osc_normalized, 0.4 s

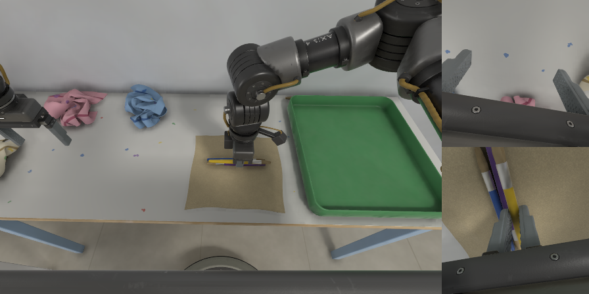R 438 -52 50, 0 0 -100, -100 2 0, 12. L 445 452 137, 0 0 -100, 0 100 0, 110. Base. Head 0 55. Camera 122 1 567, 57 0 -82, 0 -100 0

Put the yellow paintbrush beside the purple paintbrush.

[0.004, 0.016, -0.075, 0.000, 0.000, 0.000, 0.83, 0.000, 0.000, 0.000, 0.000, 0.000, 0.000, -1.00, 0.000, 0.000, 0.000, 0.000, 0.000]
